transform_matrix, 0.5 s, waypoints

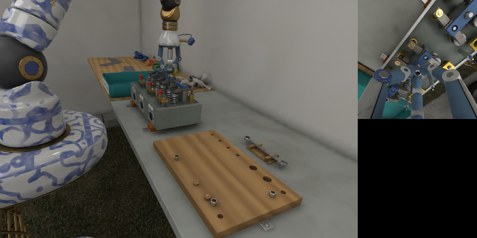R 522 251 169, 1 1 -100, -99 -17 -1, 8, tips 0 -12 146, 11 6 146, -10 5 146. Base. Camera 163 -577 354, 41 82 -41, 90 -43 4
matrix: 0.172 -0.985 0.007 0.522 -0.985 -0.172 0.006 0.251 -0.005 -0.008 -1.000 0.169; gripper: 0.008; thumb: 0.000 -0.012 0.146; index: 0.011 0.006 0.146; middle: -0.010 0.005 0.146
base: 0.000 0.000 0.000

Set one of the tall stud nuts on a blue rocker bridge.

matrix: 0.167 -0.986 -0.004 0.521 -0.986 -0.167 0.003 0.251 -0.004 0.003 -1.000 0.159; gripper: 0.000; thumb: 0.000 -0.003 0.141; index: 0.000 0.000 0.140; middle: 0.002 -0.001 0.140
